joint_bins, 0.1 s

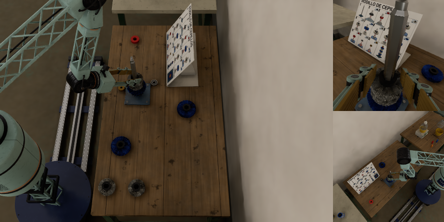R joints 45 73 135 11 -85 6, 503 -554 196, 45 -71 -54, -84 -54 0, 62. Torso joints 341. Base. Camera -522 -760 1712, 47 1 -88, 1 -100 -1

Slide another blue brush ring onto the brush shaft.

128 128 128 128 128 128 90 128 128 128 128
